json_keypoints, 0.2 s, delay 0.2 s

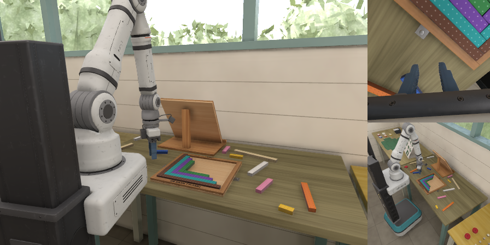R 369 -57 68, 0 -1 -100, -84 -54 0, 34. Base. Camera -539 -412 440, 94 23 -24, 23 -97 -2
{"arm": {"points": [369.5, -56.3, 188.5, 392.3, -42.2, 68.4, 346.6, -71.8, 68.5]}, "base": [0.0, 0.0, 0.000]}

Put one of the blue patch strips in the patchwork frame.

{"arm": {"points": [367.3, 22.7, 193.9, 384.5, 44.4, 74.1, 350.4, 1.9, 73.8]}, "base": [0.1, 0.0, 0.000]}
